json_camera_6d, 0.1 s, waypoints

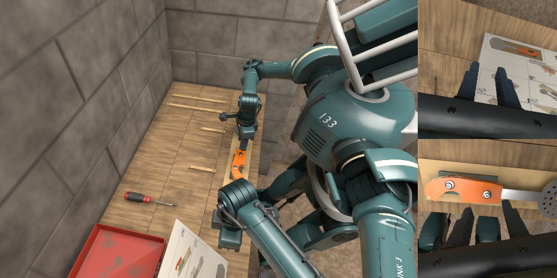R 134 16 997, 0 67 74, -11 -74 66, 43. L 50 251 631, -2 66 75, -18 73 -66, 26. Base. Camera 878, 1 -66 -75
{"right": {"position": [0.134, 0.016, 0.997], "rotation": [-0.994, 0.079, -0.074, -0.108, -0.739, 0.665], "gripper": 0.043}, "left": {"position": [0.050, 0.251, 0.631], "rotation": [0.984, 0.149, -0.103, -0.180, 0.732, -0.657], "gripper": 0.026}, "base": [0.000, 0.000, 0.000]}

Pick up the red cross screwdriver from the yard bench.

{"right": {"position": [0.134, 0.004, 0.985], "rotation": [-0.812, 0.433, -0.392, -0.584, -0.601, 0.546], "gripper": 0.047}, "left": {"position": [0.051, 0.250, 0.631], "rotation": [0.984, 0.145, -0.106, -0.178, 0.740, -0.649], "gripper": 0.026}, "base": [0.000, 0.000, 0.000]}
